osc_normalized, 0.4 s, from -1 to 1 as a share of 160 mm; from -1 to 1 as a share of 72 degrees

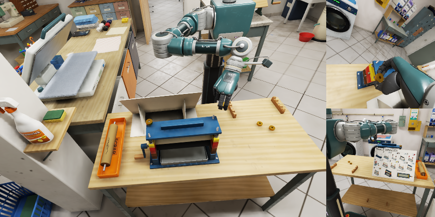R 571 -105 1124, 3 -1 -100, 82 -57 3, 23, tips 15 28 124, 23 66 125, 6 66 125, -10 42 58, -22 41 53. Base. Camera 1078 -307 1630, -70 -8 -71, -2 99 -10

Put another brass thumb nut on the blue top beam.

[0.186, -0.609, 0.112, -0.001, -0.003, 0.035, 0.83, 0.000, 0.000, 0.000, 0.000, 0.000, 0.000, 0.000, 0.000, 0.000, 0.000, 0.000, 0.000, 0.000, 0.000, 0.000, 0.000, 0.000, 0.000]
